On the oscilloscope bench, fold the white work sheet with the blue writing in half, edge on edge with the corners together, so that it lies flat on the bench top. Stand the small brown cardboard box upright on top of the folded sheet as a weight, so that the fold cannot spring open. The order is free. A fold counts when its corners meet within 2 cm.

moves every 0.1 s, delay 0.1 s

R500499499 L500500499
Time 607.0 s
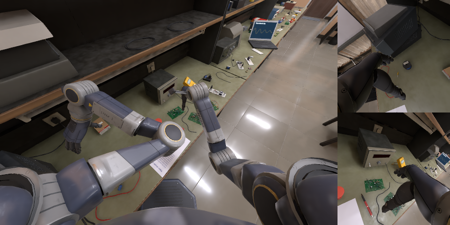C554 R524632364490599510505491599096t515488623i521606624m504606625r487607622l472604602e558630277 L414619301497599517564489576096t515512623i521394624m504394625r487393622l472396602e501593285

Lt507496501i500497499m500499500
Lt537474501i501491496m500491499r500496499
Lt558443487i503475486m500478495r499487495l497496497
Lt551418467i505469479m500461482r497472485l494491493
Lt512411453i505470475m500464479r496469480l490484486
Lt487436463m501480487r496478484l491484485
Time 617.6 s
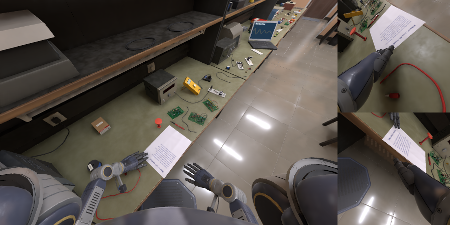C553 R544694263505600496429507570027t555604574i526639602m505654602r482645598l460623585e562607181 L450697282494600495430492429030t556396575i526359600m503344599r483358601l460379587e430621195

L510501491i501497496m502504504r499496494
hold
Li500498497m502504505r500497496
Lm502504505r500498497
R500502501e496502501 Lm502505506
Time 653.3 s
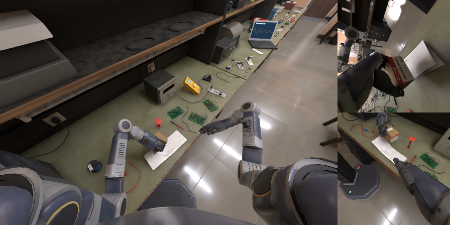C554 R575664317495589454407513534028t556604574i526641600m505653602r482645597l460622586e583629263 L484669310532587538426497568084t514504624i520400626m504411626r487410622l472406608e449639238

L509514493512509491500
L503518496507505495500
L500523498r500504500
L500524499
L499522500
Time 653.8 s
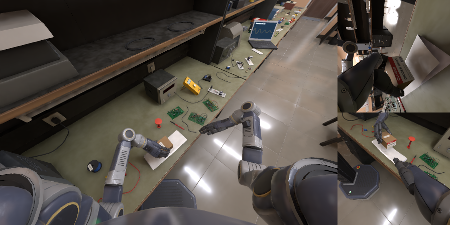C554 R575664317495589454407513534028t556604574i526641600m505653602r482645597l460622586e583629263 L491678307547576545435495576084t514504624i520400626m504411626r487408622l472406608e448638232

L499518499m500510499r500497500
L499515499
L499512499
L499509499m500509499r500502500
Lr500504500
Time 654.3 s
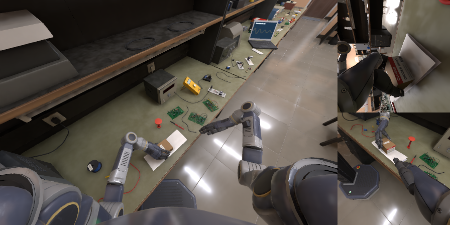C554 R575664317495589454407513534028t556604574i526641600m505653602r482645597l460622586e583629263 L490688307547576545435495576084t514504624i520400626m504411626r487408622l472406608e448638232

hold
L500500499t502469502r500497500
hold
hold
Li500513503r500504500
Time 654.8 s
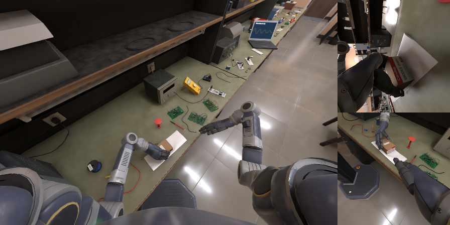C554 R575665317495589454407513534028t556604574i526641600m505653602r482645597l460622586e583629263 L491689307547576545435495576084t514504624i520400626m504411626r487408622l472406608e448638232

Lt501485502i500507502m500505500r500503500
Lt500499500i500501500m500501500r500501500
Lt500501500i500499500m500498500r500496500l500499499
Lt500501501i500499500m500497500r500494500l500497499
Lt500500501m500495500r500494500l500496498
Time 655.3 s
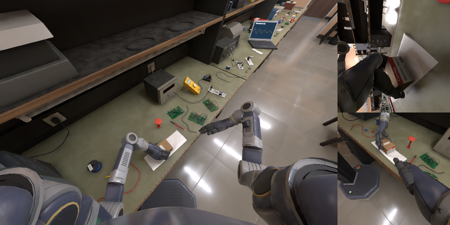C554 R575665317495589454407513534028t556604574i526641600m505653602r482645597l460622586e583629263 L491689307547576545435495576088t514508623i520399626m504411626r487410622l472406608e448638232

Lt501502500i500499500m500488500r500488500l500491496
Lt502500500i500499499m500485499r500489500l500492496
Li501499500
Lt503497501i501499499r500497499
Li501497499
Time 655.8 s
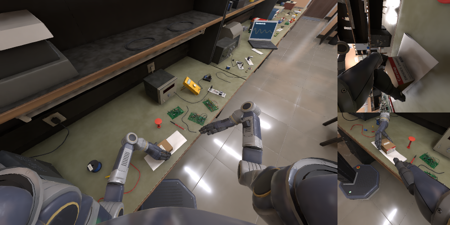C554 R575665317495589454407513534028t556604574i526641600m505653602r482645597l460622586e583629263 L491689307547576545435495576096t514515622i520396625m504395625r487395622l472396603e448638232

Lt502497501
Lt502497501
Lt502497501i500498499
hold
Lt501497501
hold
Li501498499
hold
Lt501496500
Li500497499
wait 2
